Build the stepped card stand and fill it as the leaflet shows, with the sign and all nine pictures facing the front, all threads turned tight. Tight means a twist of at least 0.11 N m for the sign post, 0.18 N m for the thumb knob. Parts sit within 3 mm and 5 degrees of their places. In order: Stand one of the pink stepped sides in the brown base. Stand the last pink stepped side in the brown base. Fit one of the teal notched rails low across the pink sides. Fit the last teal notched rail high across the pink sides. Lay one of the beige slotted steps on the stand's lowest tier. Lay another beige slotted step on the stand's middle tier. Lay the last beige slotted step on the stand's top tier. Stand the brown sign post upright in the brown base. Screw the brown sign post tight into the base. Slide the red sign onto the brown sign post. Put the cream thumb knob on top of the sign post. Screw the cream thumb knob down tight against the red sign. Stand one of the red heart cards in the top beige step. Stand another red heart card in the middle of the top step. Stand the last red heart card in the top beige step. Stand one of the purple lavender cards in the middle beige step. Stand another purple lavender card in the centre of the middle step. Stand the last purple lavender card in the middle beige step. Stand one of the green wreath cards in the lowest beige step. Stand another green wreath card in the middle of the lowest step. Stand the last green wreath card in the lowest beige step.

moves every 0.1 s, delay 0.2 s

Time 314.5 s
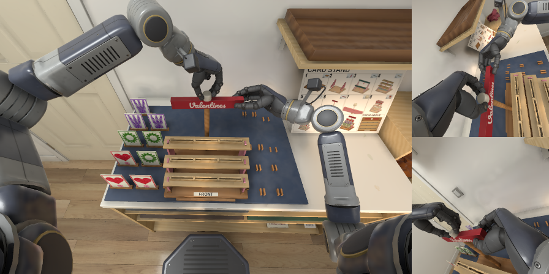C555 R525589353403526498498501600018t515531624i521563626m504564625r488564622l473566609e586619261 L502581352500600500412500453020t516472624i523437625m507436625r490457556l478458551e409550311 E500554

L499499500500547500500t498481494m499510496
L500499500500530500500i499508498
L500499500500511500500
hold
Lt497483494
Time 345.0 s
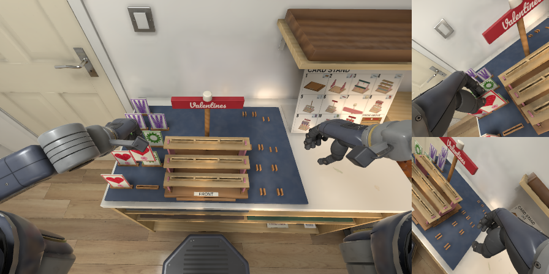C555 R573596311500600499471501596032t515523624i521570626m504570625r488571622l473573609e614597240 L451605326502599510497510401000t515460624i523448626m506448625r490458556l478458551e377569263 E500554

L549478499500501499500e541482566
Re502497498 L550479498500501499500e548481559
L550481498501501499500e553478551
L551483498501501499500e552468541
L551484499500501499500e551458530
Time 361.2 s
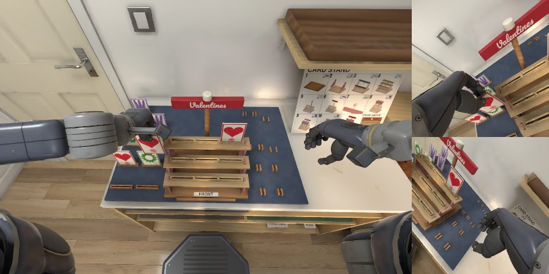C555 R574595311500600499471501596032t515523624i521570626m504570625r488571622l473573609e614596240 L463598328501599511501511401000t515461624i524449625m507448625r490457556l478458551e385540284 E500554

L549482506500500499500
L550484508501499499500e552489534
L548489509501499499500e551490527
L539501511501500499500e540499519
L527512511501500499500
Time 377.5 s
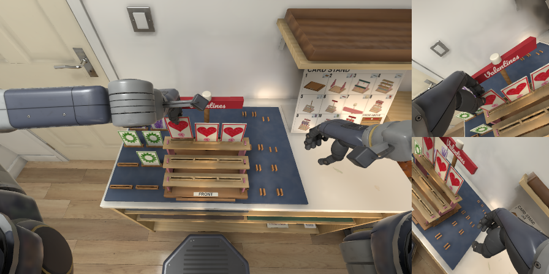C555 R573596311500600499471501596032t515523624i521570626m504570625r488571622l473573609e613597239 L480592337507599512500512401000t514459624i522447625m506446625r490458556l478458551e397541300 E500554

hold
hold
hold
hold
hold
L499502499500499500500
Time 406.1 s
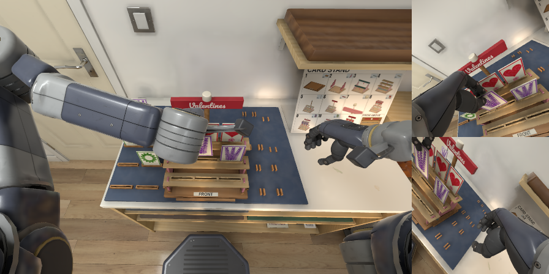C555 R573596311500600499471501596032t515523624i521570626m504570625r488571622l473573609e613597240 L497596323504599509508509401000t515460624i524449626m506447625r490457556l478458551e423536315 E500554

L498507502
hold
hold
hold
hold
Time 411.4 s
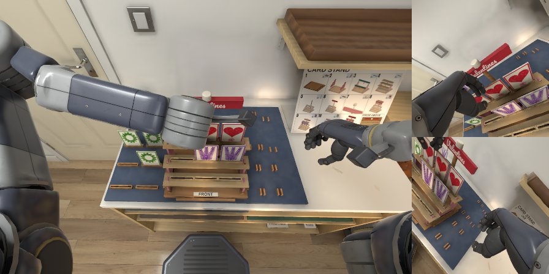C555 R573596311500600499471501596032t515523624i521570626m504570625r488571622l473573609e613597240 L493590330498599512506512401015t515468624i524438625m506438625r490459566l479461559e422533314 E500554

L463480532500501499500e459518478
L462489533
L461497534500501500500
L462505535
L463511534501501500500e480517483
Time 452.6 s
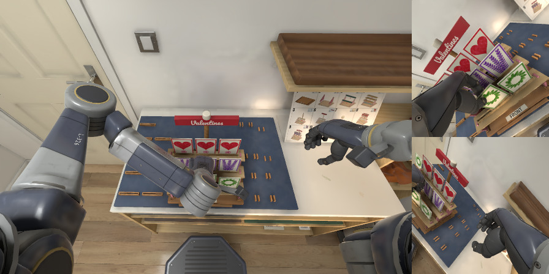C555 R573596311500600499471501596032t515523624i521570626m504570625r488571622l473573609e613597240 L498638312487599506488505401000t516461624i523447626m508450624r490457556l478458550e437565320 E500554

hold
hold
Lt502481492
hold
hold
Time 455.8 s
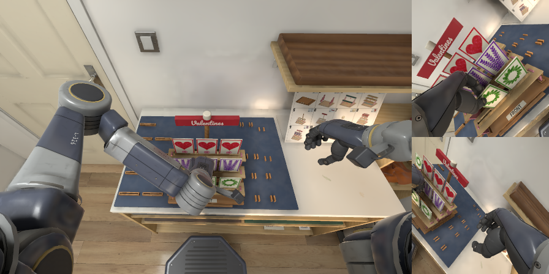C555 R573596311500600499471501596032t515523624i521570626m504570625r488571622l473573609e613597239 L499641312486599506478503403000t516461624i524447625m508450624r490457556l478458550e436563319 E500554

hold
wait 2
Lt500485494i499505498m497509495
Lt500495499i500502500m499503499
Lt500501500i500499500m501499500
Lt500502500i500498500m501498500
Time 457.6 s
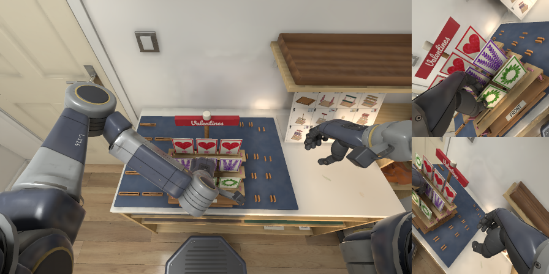C555 R573596311500600499471501596032t515523624i521570626m504570625r488571622l473573609e613597239 L499642312485599506478503403013t516467624i523439626m507439626r490459564l478460557e437565319 E500554

L499499499l500500501
L499494498l500501501e501494501
L499487498t499501500i500499500m500499500e500491501
L498477498e495487501
L493469498500499499500e489481500
L480466501501498498500
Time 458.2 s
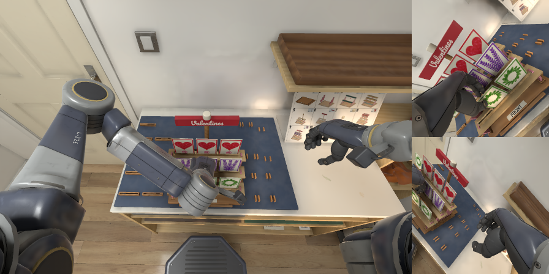C555 R573596311500600499471501596032t515523624i521570626m504570625r488571622l473573609e613597239 L499638312485599506478503403014t515468625i523439626m507439626r490459566l478461559e437562320 E500554

L466468506501497498500
L456475509500497498500e442472481
L451483512501498498500e436471471
L449491516501498498500e436475460
L451497520501497498500e440478454
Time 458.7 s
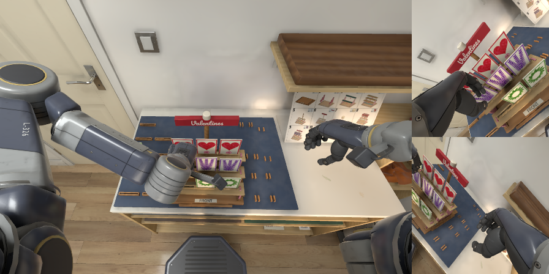C555 R573596311500600499471501596032t515523624i521570626m504570625r488571622l473573609e613597239 L483622315489599507482505402015t515468625i524438626m507438626r490459566l479461559e419550315 E500554

L453504523501497498500e452483453
L455511526501498498500e461489455
L458515529501497497500e470497461
L459517530501497497500e480502469
L460519530501497498500e484505476
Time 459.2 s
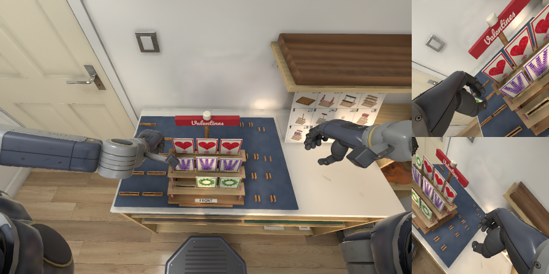C555 R574596311500600499471500596032t515523624i521570626m504570625r488571622l473573609e614597240 L458624328492599508487507401015t515468625i524438626m507438626r490459566l479461559e390539292 E500554

L461519529501497497500e489506482
L463520530501497497500
L463521530501497497500
L463523529502497497500
L465524528502497498500
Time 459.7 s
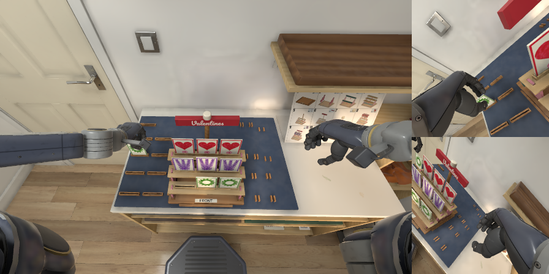C555 R574596311500600499471501596032t515523624i521570626m504570625r488571622l473573609e614597240 L437635346497600509493508401015t515468625i524438626m507438626r490459566l479461559e382542279 E500554

L471524524501497498500e501517505
L479523519501498498500e502519506
L489519511e501517505
L496513503501499500500
L500506500
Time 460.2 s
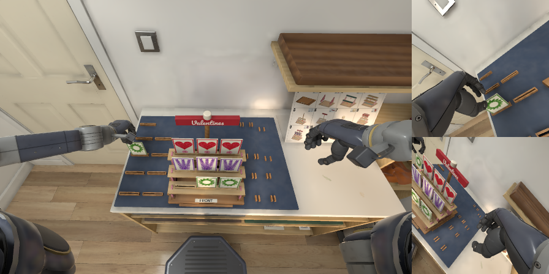C555 R574595311500600499471501596032t515523624i521570626m504570625r488571622l473573609e614597239 L421648359501599510497510401015t515468625i524438626m507438626r490459566l479461559e381551279 E500554

hold
hold
hold
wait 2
L500503499
L499507499
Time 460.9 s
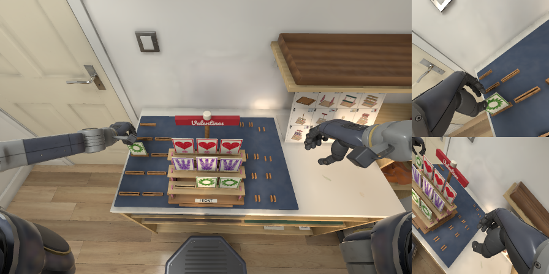C555 R574596311500600499471501596032t515523624i521570626m504570625r488571622l473573609e614597240 L421651360501599511498511401015t515468625i524438626m507438626r490459566l479461559e381555280 E500554

L499512500500499500500
L500516501t500495500i500505500m500505500
L500514501t500494500i500506500m500506500
L500509500t500494500i500506500m500506500
L500504500t500495500i500506500m500506500
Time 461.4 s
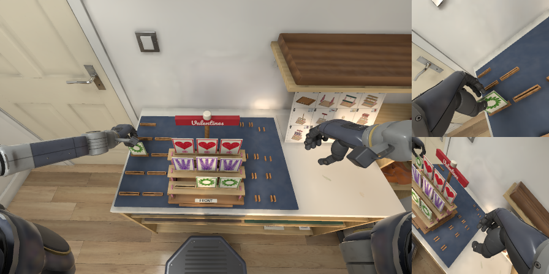C555 R574595311500600499471501596032t515523624i521570626m504570625r488571622l473573609e614597240 L420656360501599511499511401013t515467625i524439626m507440626r490459566l479461559e381560280 E500554

Lt500495500i500506500m500506500
Lt500497499i500502499m499502499
Lt501489495i499504497m499504496r500500498l500499499
L500500499t502482492i498507495m499507494r500500497l501500497
L500499499t503480491i498508495m499508495l501499497
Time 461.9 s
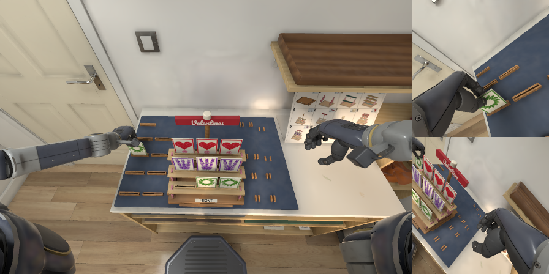C555 R574596311500600499471501596032t515523624i521570626m504570625r488571622l473573609e614597240 L420659361501599511499511401000t515462625i524447627m507447627r490459566l479461559e382563280 E500554

L500494499t503481493m499509496r500500497
L500488499t502482493r500500497l500500498
L500487498l500500498
L500489499r500500497l500500498
L500493499
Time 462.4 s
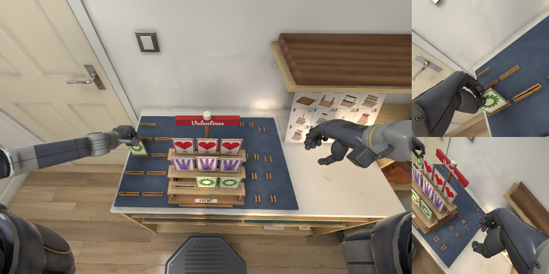C555 R574595311500600499471501596032t515523624i521570626m504570625r488571622l473573609e614597239 L421657361501599511499511401000t515460624i524447625m506447625r490459562l479460556e381561279 E500554

Lr500499497l500499498
hold
hold
L503497495r499499498l500499499
L507494490e498495497
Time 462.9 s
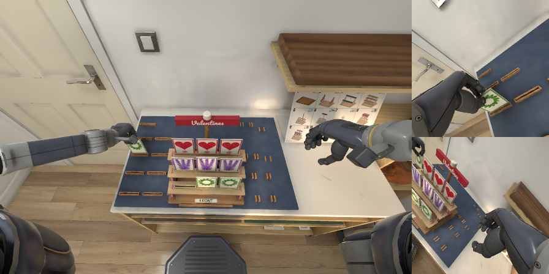C555 R574596311500600499471501596032t515523624i521570626m504570625r488571622l473573609e614597239 L420654360501599511499511401000t515460624i524447625m506447625r491459557l479459552e381558279 E500554

L512490481
L516487471
L519485462501500500500
L520485455e490503472
L519485453e492503472
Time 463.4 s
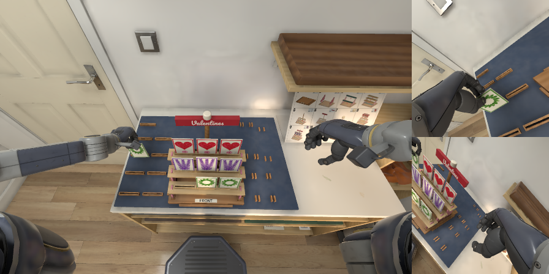C555 R574596311500600499471501596032t515523624i521570626m504570625r488571622l473573609e614597239 L426649350501599511499511401000t515460624i524447625m506447625r490458556l478458551e379557275 E500554

L520485453501501500500e493503472
L525485455e495505478
L530485459500500499500e498511486
L535485465e503519500
L541484471500500500500e506526515
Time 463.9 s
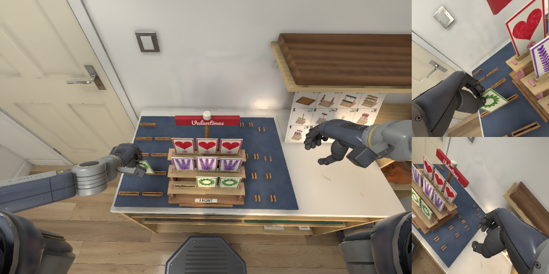C555 R574596311500600499471501596032t515523624i521570626m504570625r488571622l473573609e614597240 L439641326501599513499513401000t515460624i524447625m506447625r490458556l478458551e374560259 E500554

L545484477500501500500e514534529
L547485482500501500500e523541540
L549486486501500500500e534550546
L548489488e545552545
L541499492500500500500e543542533
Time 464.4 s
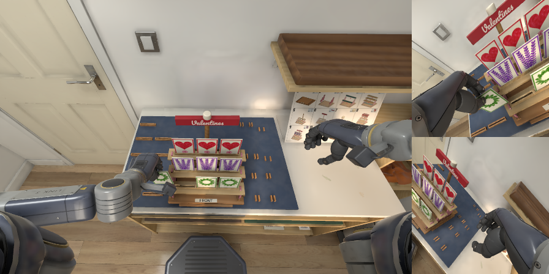C555 R574596311500600499471501596032t515523624i521570626m504570625r488571622l473573609e614597240 L462632313502599514498514401000t515460624i524447625m506447625r490458556l478458551e380576269 E500554

L530508498e534529520
L516512502
L504511503
L499507502
L498502500
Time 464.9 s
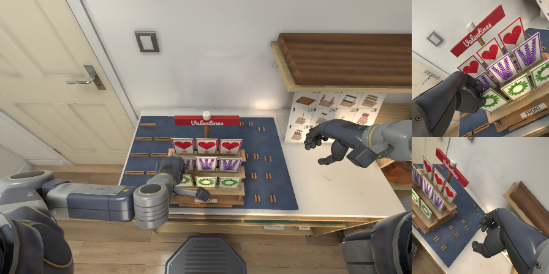C555 R573596311500600499471501596032t515523624i521570626m504570625r488571622l473573609e613597240 L479634311502599514498514401000t515460624i524447625m506447625r490458556l478458551e399596284 E500554

hold
hold
hold
hold
hold
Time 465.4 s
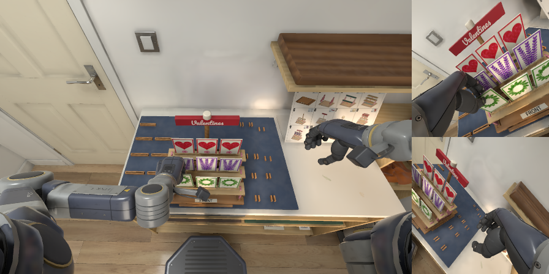C555 R573596311500600499471501596032t515523624i521570626m504570625r488571622l473573609e614597240 L479635312502599514498514401000t515460624i524447625m506447625r490458556l478458551e399596284 E500554

L499502499501500499500
L500504499502501499500
L499506499
L499506500
L499505499500499501500
L500504499500500502500
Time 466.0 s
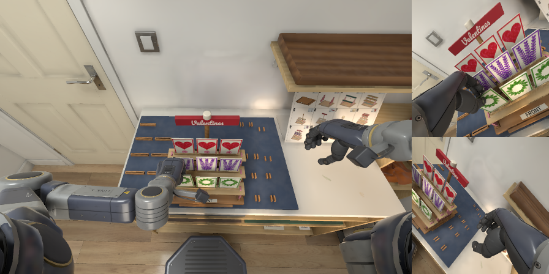C555 R573596311500600499471501596032t515523624i521570626m504570625r488571622l473573609e614597240 L479637312503599516498516401000t515460624i524447625m506447625r490458556l478458551e398595283 E500554

hold
L500501499
Lt501483493i497510496m500510495r500499500
hold
hold
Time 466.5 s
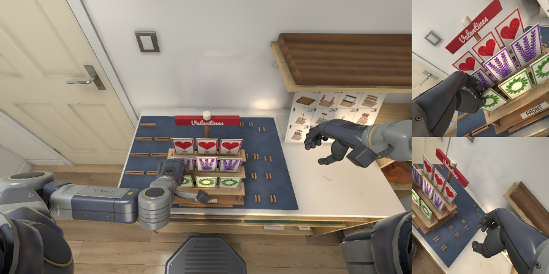C555 R573596311500600499471501596032t515523624i521570626m504570625r488571622l473573609e614597240 L479639312501599516497516401000t515460624i524447625m506447625r490458556l478458551e399596284 E500554

L502501499500500502500
L504503499501500504500
L504505499501499503500
L502505499
hold
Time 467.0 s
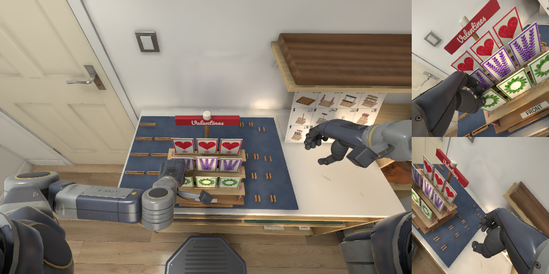C555 R574596311500600499471501596032t515523624i521570626m504570625r488571622l473573609e614597240 L480640312498599516497516401000t515460624i523447625m507447625r490457556l478458551e402597285 E500554

L499501498
hold
hold
hold
Lt500491497i499505498m499505498
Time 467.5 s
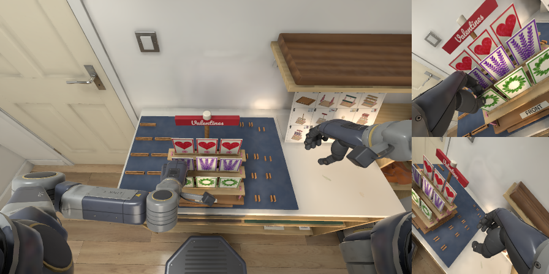C555 R574596311500600499471501596032t515523624i521570626m504570625r488571622l473573609e614597240 L480641312497599517497517401000t514460624i523447625m507447625r490457556l478458551e403599285 E500554

Lt501500500i500501500m500501500
Lt500501500i500498500m500499500
Lt500502500i500497500m500497500
Lt500503500i500496500m500496500
Lt500505500i500495500m500494500r500501502l500501501
Lr500502504l500502504
Li500497500r500501503l500501503
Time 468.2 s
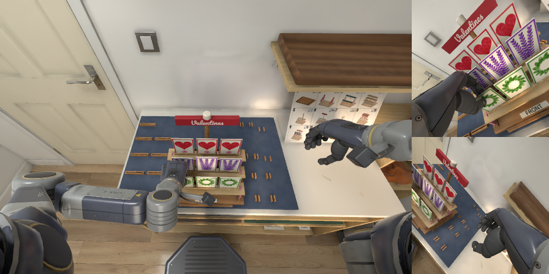C555 R573596311500600499471501596032t515523624i521570626m504570625r488571622l473573609e614597240 L480641312497599517497517401006t514464624i523443625m507443625r490457556l478458551e403599285 E500554

Lm499499500r500501506l501501506
Lt501500500l501501504
Lr500501505l501501504
Lr500500502
hold
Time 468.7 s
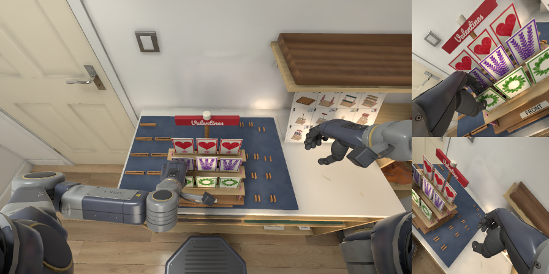C555 R573596311500600499471501596032t515523624i521570626m504570625r488571622l473573609e614597240 L480641312497599517497517401013t515467624i523439625m506439625r490460564l479461558e403599285 E500554

Lr500500501
hold
L499496499
L499491499
L499484498t500509500i500491500m500491500
L499474497t500512500i500488500m500488500e504498506
L497464499500501500500m500491500
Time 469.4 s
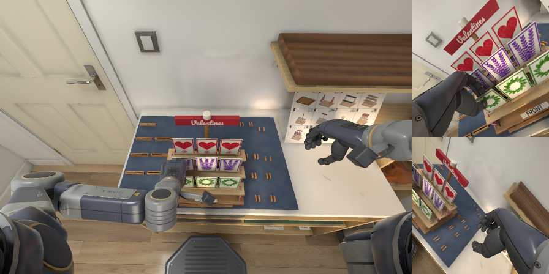C555 R573596311500600499471501596032t515523624i521570626m504570625r488571622l473573609e614597240 L480638312497599517498517401013t515467624i523439625m506439625r490460566l479461560e403599285 E500554

L494457503
L486460511499502500500
L475472523498504500500
L464485527497506500500
L455496522497507500500
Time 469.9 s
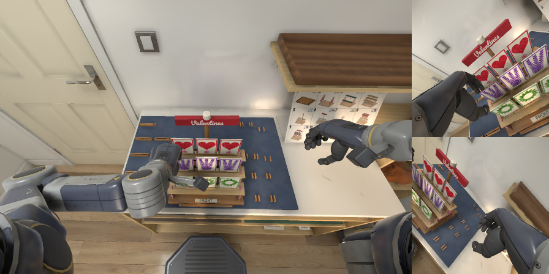C555 R573596311500600499471501596032t515523624i521570626m504570625r488571622l473573609e613597240 L476619315498599515495515401036t515479624i523427625m506428625r490460566l479461560e402596287 E500554

L451503510496509499500e454468431
L449506499495510499500e463463424
L449505491495510499500e475459425
L451502486494510500500
L455498485495509500500
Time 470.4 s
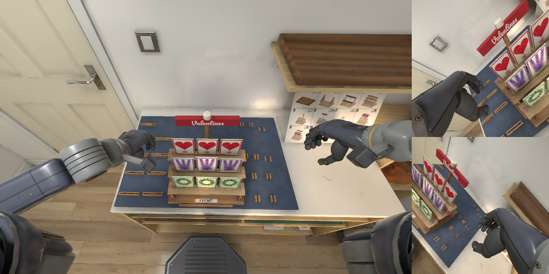C555 R574596311500600499471501596032t515523624i521570626m504570625r488571622l473573609e614597240 L451619322500600507479507403036t515479624i523427625m506428625r490460566l479461560e379580257 E500554

L462494485497506499500
L472494487498503500500
L482496490499502500500
L490498494
L496499497
